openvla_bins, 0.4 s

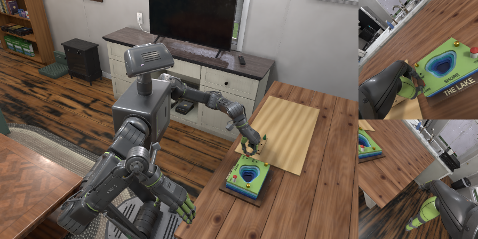R -17 285 877, -3 81 58, 96 18 -20, 96, tips 15 -12 123, 21 106 124, 4 106 125, -13 107 122, -28 104 102. L 331 157 1321, -3 82 58, -86 -31 40, 6, tips 15 -33 124, 15 -63 125, 6 -45 63, -10 -42 56, -22 -42 51. Base. Camera 1829, 2 -81 -58

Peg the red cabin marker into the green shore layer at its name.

128 128 128 128 128 128 255 128 128 128 128 128 128 128 128 128 128 128 128 128 128 128 128 135 132 126 128 125 0 128 128 128 128 128 128 128 128 128 128 128 128 128 128 128 128 128 128
